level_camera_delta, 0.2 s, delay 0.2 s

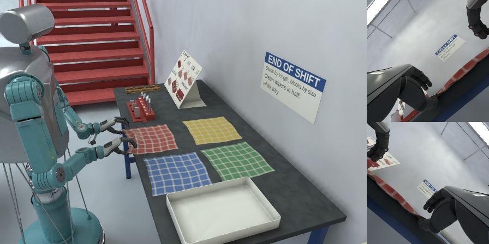R -235 810 1165, 80 53 27, 50 -85 18, 26, tips 15 26 124, 21 67 125, 4 69 125. L -300 811 1358, 80 53 28, -50 85 -17, 29, tips 15 -25 124, 21 -69 125, 4 -69 125. Base. Camera 834, 1 49 87, 100 -2 0

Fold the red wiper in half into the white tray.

R498504499500500500494t500501500i500497500m500498500 L498503499500500500491t500496500i500504500m500506500 B500500500
